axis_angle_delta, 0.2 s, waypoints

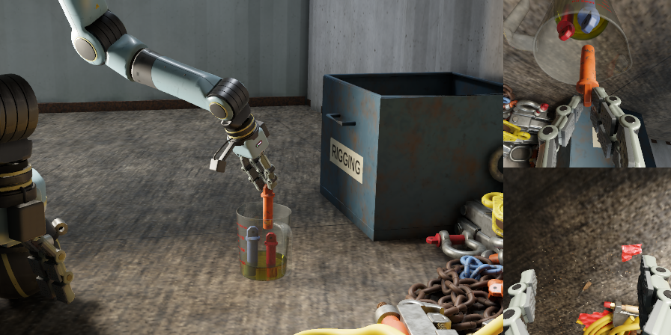R 628 -241 264, 0 0 -100, 0 100 0, 104. L 459 567 203, 10 51 -85, -97 26 4, 10. Camera 1223 -689 614, -52 82 -25, 84 54 0

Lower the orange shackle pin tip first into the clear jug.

right position: 0.0 0.0 0.0
left position: 0.0 -0.1 -3.9; rotation: -0.25 -0.33 -0.91 0.2; gripper: 0.0
